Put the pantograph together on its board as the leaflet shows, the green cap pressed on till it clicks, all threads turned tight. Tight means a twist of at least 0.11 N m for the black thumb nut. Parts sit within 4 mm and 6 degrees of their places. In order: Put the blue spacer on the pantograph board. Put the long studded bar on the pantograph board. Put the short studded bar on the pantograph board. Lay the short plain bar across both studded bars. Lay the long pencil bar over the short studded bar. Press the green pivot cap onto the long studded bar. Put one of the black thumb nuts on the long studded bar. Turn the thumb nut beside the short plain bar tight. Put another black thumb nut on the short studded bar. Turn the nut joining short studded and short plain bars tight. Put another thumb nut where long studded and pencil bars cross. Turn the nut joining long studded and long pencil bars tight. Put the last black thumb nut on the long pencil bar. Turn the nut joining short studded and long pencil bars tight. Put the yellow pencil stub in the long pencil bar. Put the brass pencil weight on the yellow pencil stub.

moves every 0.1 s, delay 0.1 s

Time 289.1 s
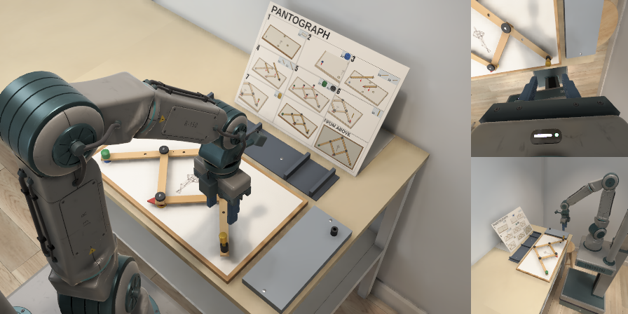C549 R492719401497600492569496428050e447607354

done
